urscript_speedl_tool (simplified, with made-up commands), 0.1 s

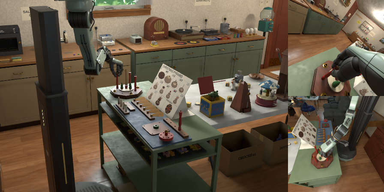R -212 822 2444, 7 100 6, 70 -9 71, 5, tips 20 45 148, 30 69 149, 7 70 150, -14 52 67. Base. Camera 1772, 0 38 92, 100 -1 0

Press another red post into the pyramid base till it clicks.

speedl(in_tool([0.000, 0.000, 0.000, 0.00, 0.00, 0.00]), a=5)
rq_move(244)
set_thumb([0.001, -0.022, 0.001])
set_index([0.000, 0.000, 0.000])
set_middle([0.001, 0.022, 0.001])
set_ring([0.000, 0.000, 0.000])
set_base([0.000, 0.000, 0.00])
